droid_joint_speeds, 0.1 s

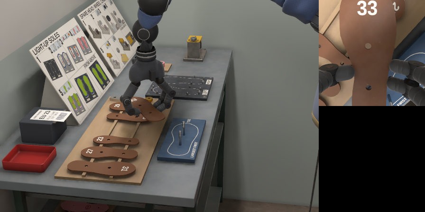R joints 121 38 -119 116 -73 17 -32, 687 -207 98, 0 -3 -100, -96 -29 1, 50, tips 0 -38 162, 15 35 162, -15 34 161. Torso joints 597. Camera 870 1295 789, -13 -90 -41, -99 16 -3

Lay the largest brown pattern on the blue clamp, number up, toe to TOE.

[0.15, -0.14, -0.10, 0.25, 0.15, 0.06, 1.35, 0.77, 0.000, 0.000, 0.000, 0.000, 0.000, 0.000, 0.000, 0.000, 0.000, -0.003]
